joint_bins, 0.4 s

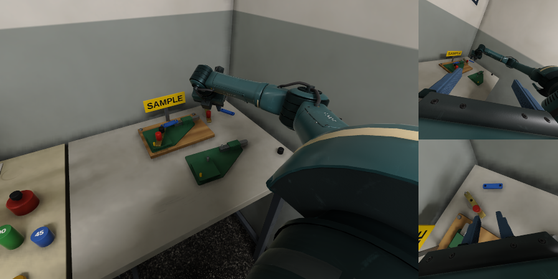R joints 66 56 -65 68 -139 78 77, 581 -561 957, 28 -53 -80, -90 -44 -2, 34. L joints 34 44 -22 124 -68 50 -21, 396 58 1182, 13 -99 -7, -96 -15 24, 110. Torso joints 428. Base. Camera 91 -60 1366, 55 -54 -64, -70 -72 0

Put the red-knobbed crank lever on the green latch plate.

119 134 127 125 136 84 86 80 128 128 128 128 128 128 128 255 128 128 128 128
